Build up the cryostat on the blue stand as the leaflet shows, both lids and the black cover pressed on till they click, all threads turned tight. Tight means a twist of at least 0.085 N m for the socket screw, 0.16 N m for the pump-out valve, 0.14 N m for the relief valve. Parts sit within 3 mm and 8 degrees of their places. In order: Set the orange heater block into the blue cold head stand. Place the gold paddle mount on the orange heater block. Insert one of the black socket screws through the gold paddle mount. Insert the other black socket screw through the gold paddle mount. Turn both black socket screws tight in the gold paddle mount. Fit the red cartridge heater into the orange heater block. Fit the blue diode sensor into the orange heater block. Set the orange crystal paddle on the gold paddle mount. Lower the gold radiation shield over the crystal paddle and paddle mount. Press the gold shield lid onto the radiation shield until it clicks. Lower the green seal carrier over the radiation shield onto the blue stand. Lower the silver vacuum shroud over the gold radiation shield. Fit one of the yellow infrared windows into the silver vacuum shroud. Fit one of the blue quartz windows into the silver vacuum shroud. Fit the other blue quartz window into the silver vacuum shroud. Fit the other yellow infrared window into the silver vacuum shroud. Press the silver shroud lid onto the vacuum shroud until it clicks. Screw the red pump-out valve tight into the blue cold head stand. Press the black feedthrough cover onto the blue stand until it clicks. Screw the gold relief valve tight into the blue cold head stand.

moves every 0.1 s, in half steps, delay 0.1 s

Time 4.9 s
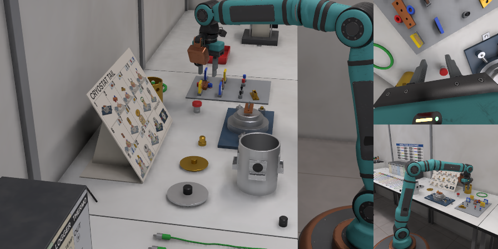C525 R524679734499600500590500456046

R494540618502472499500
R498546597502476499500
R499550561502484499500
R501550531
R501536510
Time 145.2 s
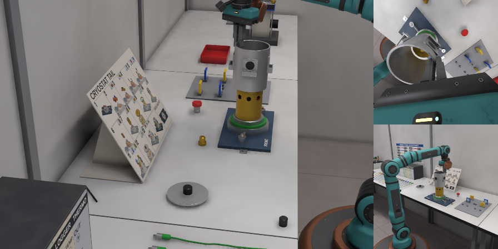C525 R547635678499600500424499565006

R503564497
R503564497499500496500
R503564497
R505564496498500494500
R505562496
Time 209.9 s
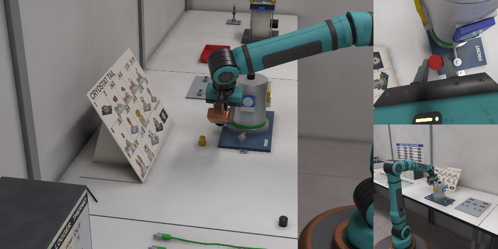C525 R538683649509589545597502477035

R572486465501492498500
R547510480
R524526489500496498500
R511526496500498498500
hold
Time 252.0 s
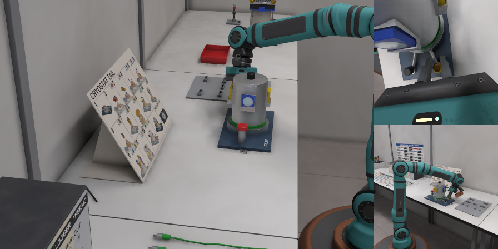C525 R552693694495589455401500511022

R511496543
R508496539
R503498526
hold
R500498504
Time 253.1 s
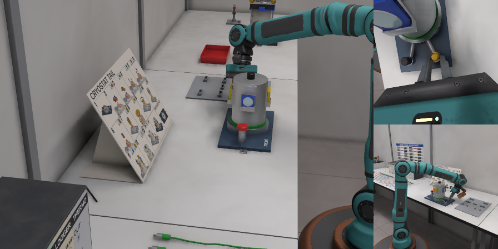C525 R553693701495589455401500511022

R493498460
R497498454
R502498460
R508498481
R513500505
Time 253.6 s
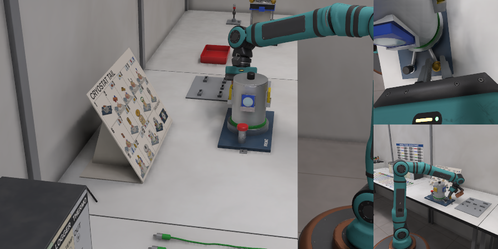C525 R552693695495589455401500511022

R513498529
R511498543
R509498541
R503498528
hold
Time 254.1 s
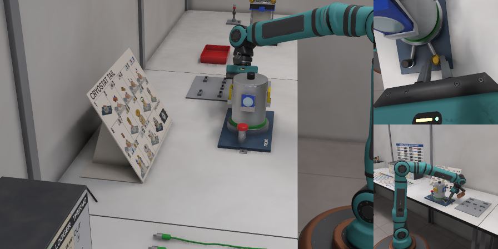C525 R553693700494589455401500511022

R500496504
hold
hold
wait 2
R500498486500500500503
R499500476
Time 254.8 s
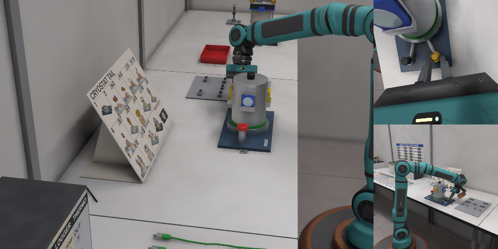C525 R553693701495589455401500511022

R499498474
R500498484500500500475
hold
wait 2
R502498498500504500500
R502498498500520500500
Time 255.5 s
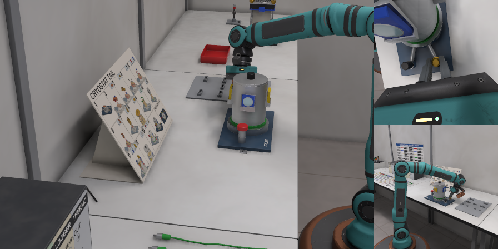C525 R552693698495589455401500511019

R500498498500540500500
R500498498500556500500
R500498500500562500500
R500498500500564500500
R500498500500562500500
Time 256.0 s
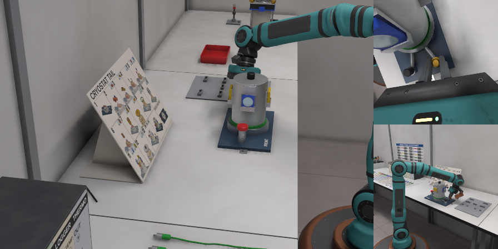C525 R552693698483589458407500537019

R502498499500546500500
hold
hold
hold
hold
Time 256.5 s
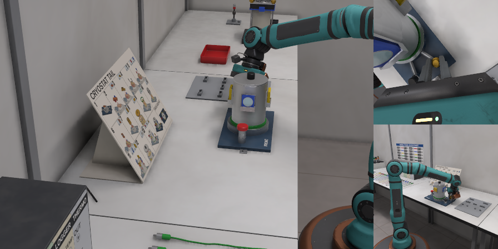C525 R552693698472589464421500561019

R503498500502500499511
hold
hold
hold
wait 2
R503478498
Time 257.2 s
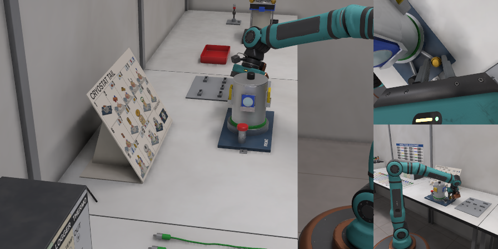C525 R552693698472589465421500561030

R503458500
R500438513
R496434528
R494438538
R495444539498500501530
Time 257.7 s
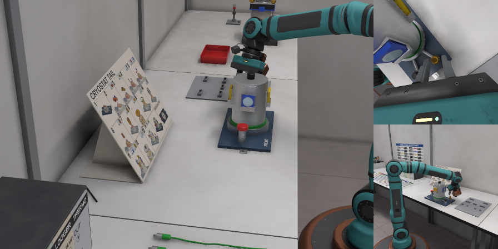C525 R551684701472589465421500561030

R496460528
hold
R501492502500500500500
hold
hold
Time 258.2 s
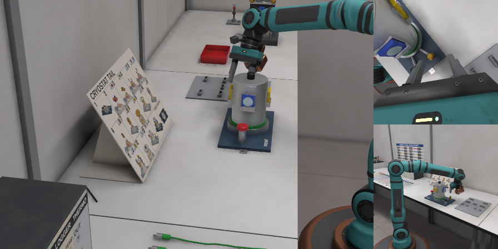C525 R551678706472589464421500562060

R502498499
hold
hold
hold
hold
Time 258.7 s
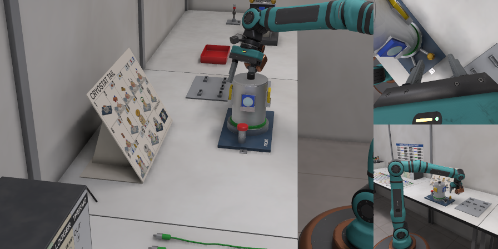C525 R551678706472589464421500562060

hold
hold
hold
hold
hold
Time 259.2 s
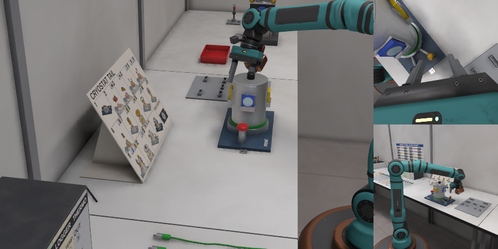C525 R551678706472589464421500562060

done
